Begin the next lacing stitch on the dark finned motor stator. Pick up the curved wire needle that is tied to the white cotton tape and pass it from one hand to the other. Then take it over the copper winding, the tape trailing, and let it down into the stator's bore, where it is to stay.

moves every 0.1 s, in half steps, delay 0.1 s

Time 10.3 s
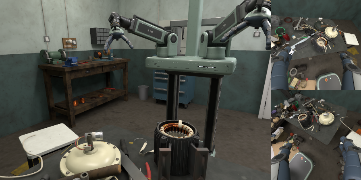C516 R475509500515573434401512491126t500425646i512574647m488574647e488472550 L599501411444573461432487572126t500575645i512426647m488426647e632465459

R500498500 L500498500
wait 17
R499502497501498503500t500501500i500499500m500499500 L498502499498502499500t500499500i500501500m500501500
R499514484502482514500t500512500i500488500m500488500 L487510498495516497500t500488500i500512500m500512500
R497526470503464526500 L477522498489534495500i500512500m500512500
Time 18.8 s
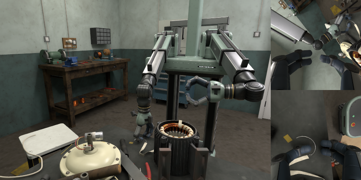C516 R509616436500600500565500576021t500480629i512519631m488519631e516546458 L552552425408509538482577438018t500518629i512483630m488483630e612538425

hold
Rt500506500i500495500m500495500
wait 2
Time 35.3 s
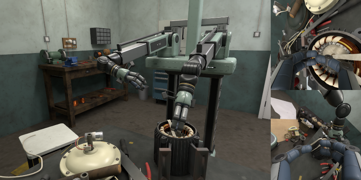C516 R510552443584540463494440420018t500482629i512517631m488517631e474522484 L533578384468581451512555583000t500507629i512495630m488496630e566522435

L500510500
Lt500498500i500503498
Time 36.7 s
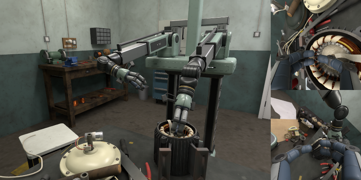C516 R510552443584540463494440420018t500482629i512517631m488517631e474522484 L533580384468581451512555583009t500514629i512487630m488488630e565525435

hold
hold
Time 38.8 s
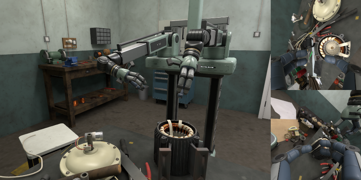C516 R510552443584540463494440420018t500482629i512517631m488517631e474522484 L538547392468581451512555583040t500529630i512472631m488472631e571497443

hold
hold
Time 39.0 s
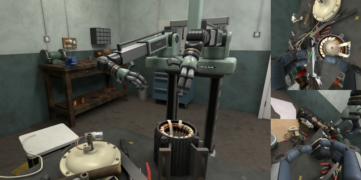C516 R510552443584540463494440420018t500482629i512517631m488517631e474522484 L538547392468581451512555583040t500529630i512472631m488472631e571497443

hold
hold
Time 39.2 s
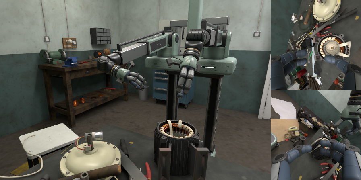C516 R510552443584540463494440420018t500482629i512517631m488517631e474522484 L538547392468581451512555583040t500529630i512472631m488472631e571497443

hold
hold
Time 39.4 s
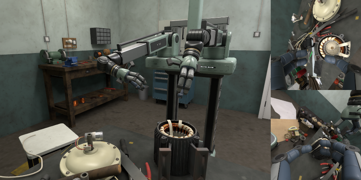C516 R510552443584540463494440420018t500482629i512517631m488517631e474522484 L538547392468581451512555583040t500529630i512472631m488472631e571497443

done
